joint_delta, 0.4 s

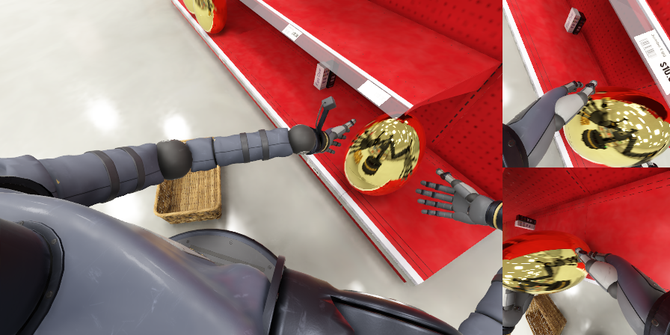R joints 3 39 27 80 79 -87 51, 476 -443 338, 18 94 -29, 60 -34 -73, 30, tips 69 88 87, 32 128 112, 6 137 119, -21 132 109, -45 109 98. L joints 50 -10 -72 61 20 -38 132, 581 -280 343, 8 -93 -36, -84 -26 47, 33, tips 69 -87 86, 32 -131 109, 6 -140 115, -21 -132 109, -46 -111 95. Torso joints 171. Camera 82 -146 889, 52 22 -82, 30 -95 -6

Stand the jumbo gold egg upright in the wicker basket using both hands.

R501499499500497503501501t500500500i500503497m500504496r500500500l500502497 L505498496494503501502499t501499500i500500500m500499500l500500500
